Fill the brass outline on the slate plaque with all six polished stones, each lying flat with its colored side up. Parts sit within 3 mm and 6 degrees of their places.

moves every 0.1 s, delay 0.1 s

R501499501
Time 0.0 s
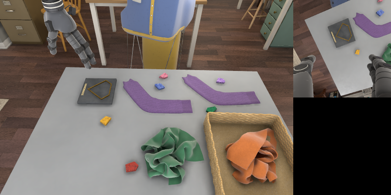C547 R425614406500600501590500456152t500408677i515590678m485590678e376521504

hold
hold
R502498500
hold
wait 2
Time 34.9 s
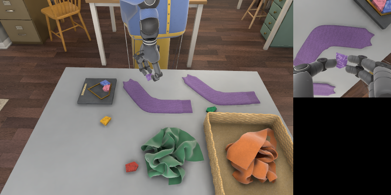C547 R498662434501600500441501581024t500475659i515523660m485520660e399530450

R441499491500484502500e448510528
R440499491500485502500e449511531
R440499491499485501500e451513534
R441499492499485501500e455516533
R443500492500486502500e459517531
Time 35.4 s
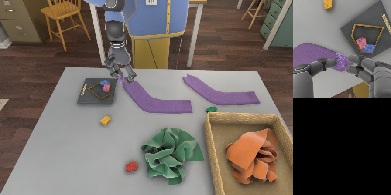C547 R465663429502600500420501560024t500475659i515523660m485520660e370536467

R448503492500488502500e464517528
R456507493499491501500e472518523
R469515495e479522513
R481521497e486530502
R492521499500500502500e492526495
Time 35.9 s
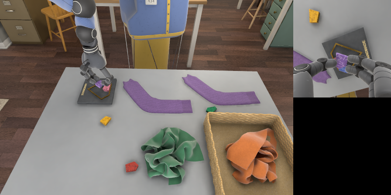C547 R439667425502600500410502543024t500475659i515523660m485520660e351546481

R498518500t500506497i500496499m500496498e497517494
R501509501e499507497
hold
R501498501
hold
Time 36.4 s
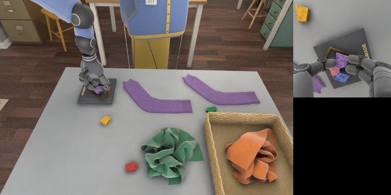C547 R436675425500600500410500543024t500475659i515523661m485520660e350553480

hold
hold
R502498501
hold
hold
hold
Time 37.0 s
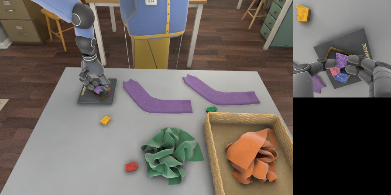C547 R437675425500600500410500543024t500475659i515523661m485520660e350553479

R501499500
R500499498500501500500
R500500498500502500500
R501501499
R501502501
R502502503
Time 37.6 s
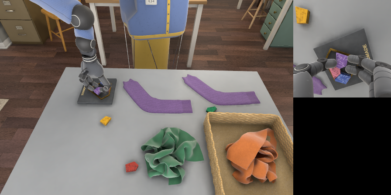C547 R437676424500600500411500545024t500475659i515523661m485520660e351553479

R502503504
R502503503
R501503501
R501502499
R501501499t500503499i500498500m500498499
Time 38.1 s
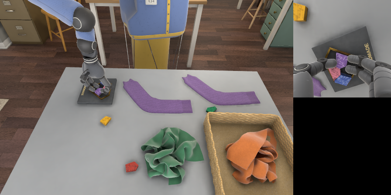C547 R437678425500600500411500545024t500475659i515523661m485520660e351554478

Rt500501500i500499500m500499500
Rt500498500i500502500m500502500
Rt500497500i500503500m500503500
Ri500503500
Rt500499500m500504500
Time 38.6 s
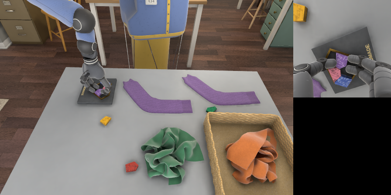C547 R437679424500600500411500545027t500473659i515524661m485521660e351555477

Rt500501499i500500499
hold
hold
hold
R501487501
R501476500t500497500i500503500m500503500e498491507
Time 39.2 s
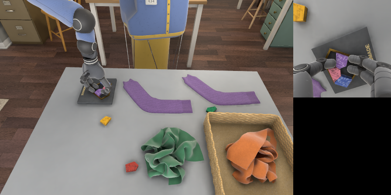C547 R437679424500600500411500545030t500473658i515525660m485525660e351555477

R505468492499504500500e504486503
R511466481500508500500e510484495
R517472466501510500500e523483481
R522482454501511500500e533485471
R525491448500512500500e536490467
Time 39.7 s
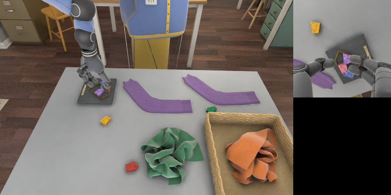C547 R441664416501600500416501553035t500470658i515528660m485528660e356547475

R526495448499513500500e537495467
R526497449499513500500e538498467
R525498448499512500500e540501467
R525498447499512500500e540503468
R525499447498512500500e542505469
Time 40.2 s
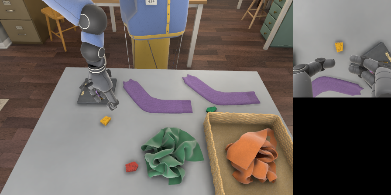C547 R454662387500600501430499572035t500470658i515528660m485528660e378542457

R525499448498512500500
R525498448499512500500
R525498447499513500500
R526499448498513500500
R525501449498512500500e552514475
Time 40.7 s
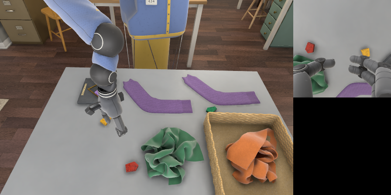C547 R468662357500600502449499586035t500470658i515528660m485528660e403545441

R523502451498511500500
R521505456498511501500
R517510463499509501500
R512517475499505500500
R506523487498502500500
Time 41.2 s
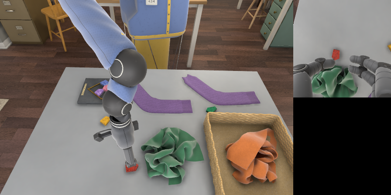C547 R480665332500600501467499594035t500470658i515528660m485528660e431554429

R500523496
R499517500
R500509502
hold
R501498501
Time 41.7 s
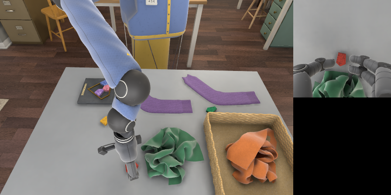C547 R481676328500600500469500595035t500470658i515528660m485528660e435561426

hold
hold
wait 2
R500498502
hold
hold
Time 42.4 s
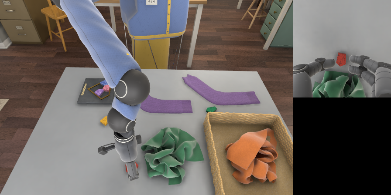C547 R481676328500600500469500595035t500470658i515528660m485528660e434561426

hold
R502503501500501500500
R502508501
R502512501500501500500
R502512501
R501510501
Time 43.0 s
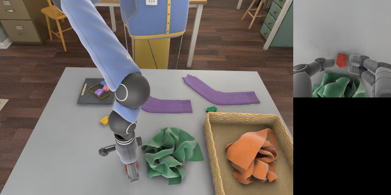C547 R481679328500600500470500595035t500470658i515528660m485528660e434564426

R501507501
hold
hold
Rt500506500i500495500m500495500
R500499502t500507500
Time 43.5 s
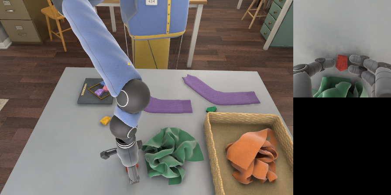C547 R482683328500600500470500595035t500470658i515528660m485528660e435566425

Ri500495500m500495500
Ri500495500m500495500
Rt500497500i500495500m500499500
Ri500495500
Rt500500499i500499499m500498499
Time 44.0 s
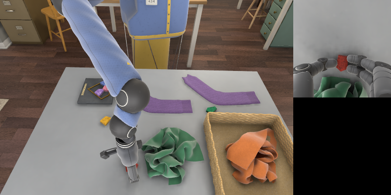C547 R481683328500600500470500595025t500475659i515521661m485523661e434566425

Rt500504499i500498499m500496499
R501498501t500506498i500497498m500495498
Rt500506498m500495498
Rm500494498
hold
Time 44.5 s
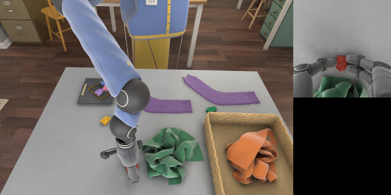C547 R482683328500600500470500595024t500475659i515519660m485522661e434566425

hold
R500487501
R500475502500501501500
R499463507500505501500
R496460515500509500500e491479506
R487464530501513500500e470479512
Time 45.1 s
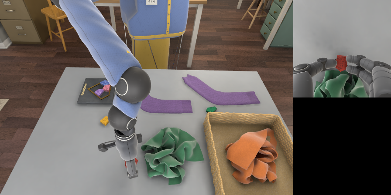C547 R481672329500600499475500597024t500475659i515519660m485522661e433561426

R482473544501515500500e453483517
R478483552501516500500e444490520
R477491554501516500500e444496521
R477497555501516500500e449496522
R478499556501516500500e455490525
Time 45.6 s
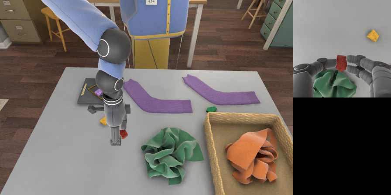C547 R470662354500600499504501600024t500475659i515519660m485522661e406551437

R477499557502516500500e456493526
R477499557502517499500e455502525
R476500556502517499500e455506526
R477499556502516500500
R477499556501516500500
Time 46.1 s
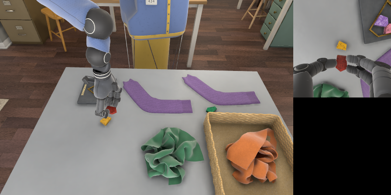C547 R457662384500600499534501594024t500475659i515519660m485522661e380548453

R477499556501516500500e459510530
R477499556502516500500e461510531
R477500556502516500500e463512532
R477501554502516500500e464514533
R478502553502516500500e467513533
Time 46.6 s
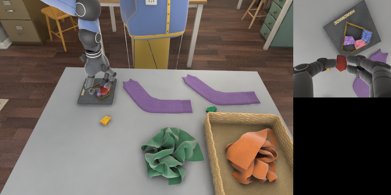C547 R445662413500600499560501580024t500475659i515519660m485522661e358553470

R481505548502514500500e474504531
R484509541501511500500e479504527
R490516529501507500500
R494522517
R497522507
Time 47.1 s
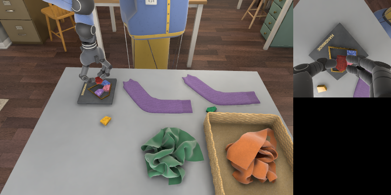C547 R436668434500600499575500566024t500475659i515519660m485522661e344557485

R500517503
R501509502
hold
hold
hold
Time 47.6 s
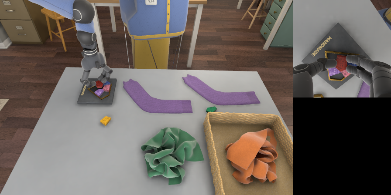C547 R435675435500600500575500566024t500475659i515519660m485522661e344561484

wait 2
R501499502
R501501502
R501503501
R502503499
R503502499t500507497i500497499m500494497
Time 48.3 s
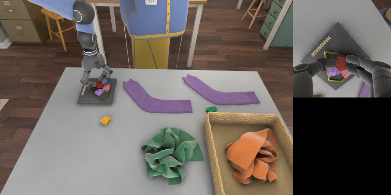C547 R435676435500600500575500566024t500475659i515519660m485522661e344562484

R503502500
R501503501
Re500500501
Rt500505498i500498500m500495498
Rt500502499i500499500m500498499
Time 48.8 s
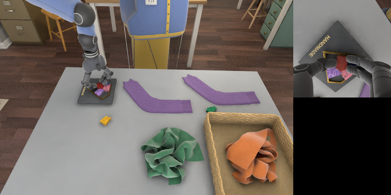C547 R436678435500600500575500566024t500475659i515519660m485523661e344562483

Rt500499500i500501500m500501500
Rt500497500i500502500m500502500
Rt500496500i500503500m500503500
Rt500499500i500505500
hold
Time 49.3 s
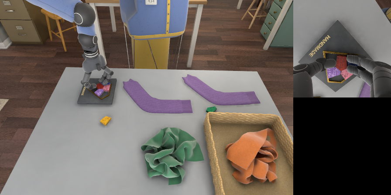C547 R436678435500600500575500566029t500472659i515522661m485525661e344562483

Rm500500499
hold
Rt500501500
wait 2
R501486502499499500500
R503474501498500499500t500496500i500504500m500504500
R515467498497501498500t500490500i500509499m500509500e500488505
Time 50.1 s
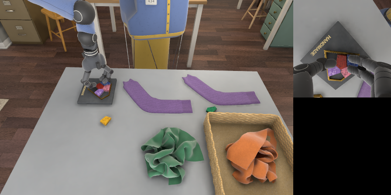C547 R436674435501600499575500566029t500474659i515525661m485525660e344561484

R530467495498502498500e513479491
R546474490498504498500e527476475
R557485486498505498500e536478465
R562494486498505498500m500501500e542482460
R563497486497504497500e545486461
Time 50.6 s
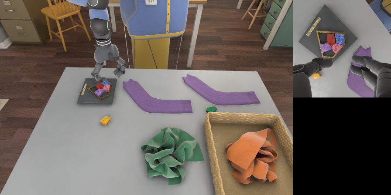C547 R458662429504600494579501561048t500464659i515534660m485534660e355550475

R562498486497504497500e544489463
R562498486497505497500e546492465
R563499486497505497500e547493467
R563499486497505497500e548495469
R563499486497505497500e550499470
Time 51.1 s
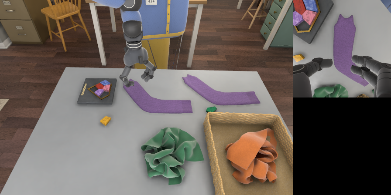C547 R491662421506599489584501554048t500464659i515534660m485534660e383542454

R563499485496504497500e551499473
R563499485496504497500e553499476
R563498486496505497500e554501478
R562499486496505498500e555503480
R563499485496505498500e555503483
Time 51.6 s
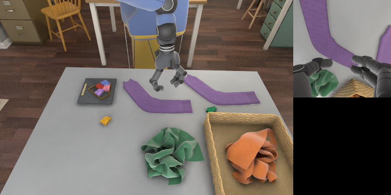C547 R525662412508598483589501546048t500464659i515534660m485534660e414539439

R563499485497505498500e556505485
R562499485496505498500e556505488
R562498485496504498500e556505491
R560499484496504498500e554507493
R553502482496504498500e547510494
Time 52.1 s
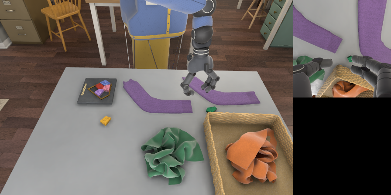C547 R559662404509597477592501538048t500464659i515534660m485534660e447540432

R543507482496504498500e540512495
R525518488495502498500e523517494
R510528495495501498500e509520493
R501528498496500498500
R500520499496500498500
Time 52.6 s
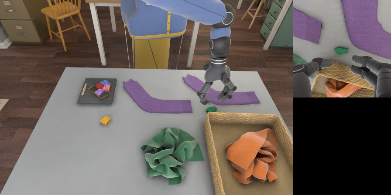C547 R574671397510595471594501534048t500464659i515534660m485534660e466546429

R500511501
hold
hold
R500499501
hold
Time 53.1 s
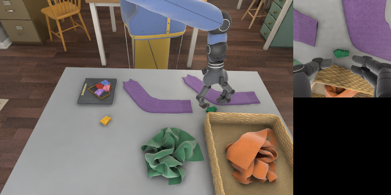C547 R574675397511594468594500534048t500464659i515534660m485534660e466550428

hold
R501500501
hold
hold
R500499501
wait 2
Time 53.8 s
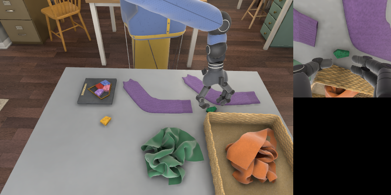C547 R574676397511594468594500534048t500464659i515534660m485534660e465550428

R501502499
R502505498500501500500
R502507498500502500500
R501508498500502500500
R501509498500502500500
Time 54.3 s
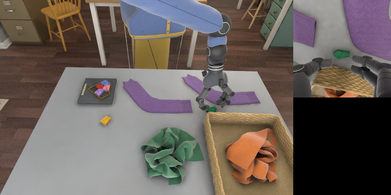C547 R574678396511594468595500533048t500464659i515534660m485534660e466552427

R501508499
R501507500
R501505500e504504499
R501503501
hold
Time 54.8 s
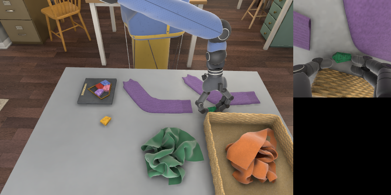C547 R574683395510594468595500531048t500464659i515534660m485534660e468555426

hold
Rt500504500i500496500m500496500
Rt500505500i500495500m500495500
Rm500495500
Rt500501499i500500501m500495500
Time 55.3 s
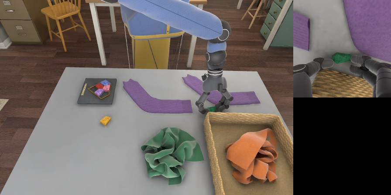C547 R575683395510594468595500531042t500467659i515531660m485530660e468555426

Rt500501499i500501500m500495500
Rm500495500
Rm500495500
Rm500495500
Rm500495500
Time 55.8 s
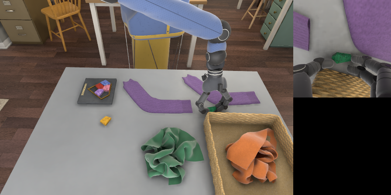C547 R575683395510594468595500531038t500467659i515532660m485523660e468555426

Rm500495500
Rm500495500
Rm500495500
Rm500495500
Rm500495500
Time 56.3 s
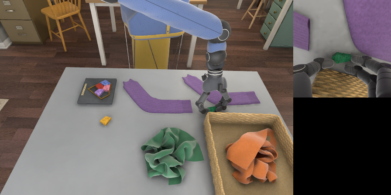C547 R575683395510594468595500531035t500467659i515532660m485516660e468555426

Rm500495500
Rm500495500
Rm500495500
Rt500504500i500499500m500500499
Rt500505499i500498499m500501499
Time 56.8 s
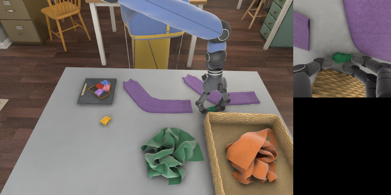C547 R575683395510594468595500531031t500467658i515532660m485509660e468555426

hold
Rt500504499i500496499m500499500
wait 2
R496499506
R491499512499500500500
R488499515
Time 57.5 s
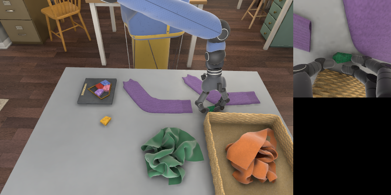C547 R573683397510594468595500531029t500470659i515533660m485509659e467554426

R487499516t500504499
R490499514
R493499511t500503499i500497500
R497499506t500501500i500499500
R499499502t500499500i500501500m500501500
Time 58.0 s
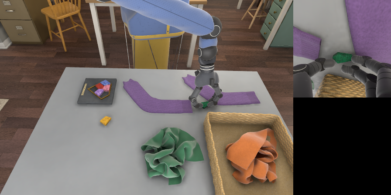C547 R568683403511594467595500531028t500470659i515533660m485509659e462554426

Rt500497500i500502501m500503500
Rt500496500i500503503m500504500
Rt500495499i500503504m500505500
Rt500494501i500505510m500516500
Rt500497500m500520501
